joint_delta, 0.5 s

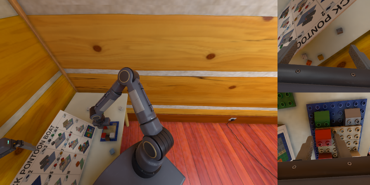R joints 3 58 27 104 -65 48 -70, 434 -60 791, 0 0 -100, -65 -76 0, 43. L joints -11 16 -18 96 -16 68 0, 441 299 1032, 0 0 -100, 0 100 0, 110. Torso joints 511. Base. Camera 32 -53 1525, 50 -46 -73, -68 -74 0

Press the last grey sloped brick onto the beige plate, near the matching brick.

R501477515504523518488500 L512505496477505513489460 B500500500
